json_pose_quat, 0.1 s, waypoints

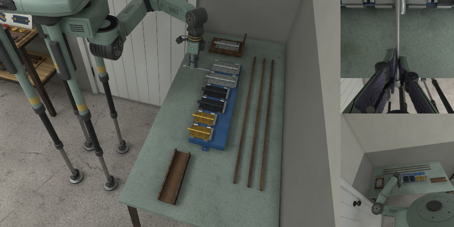R 593 107 80, 0 0 -100, -15 -99 0, 5. Base. Camera 646 -913 869, -11 66 -75, 99 16 0
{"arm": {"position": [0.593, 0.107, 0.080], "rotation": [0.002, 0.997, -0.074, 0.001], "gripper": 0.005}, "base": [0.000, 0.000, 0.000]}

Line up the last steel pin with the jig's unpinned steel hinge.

{"arm": {"position": [0.592, 0.198, 0.067], "rotation": [0.000, 0.997, -0.074, 0.001], "gripper": 0.000}}
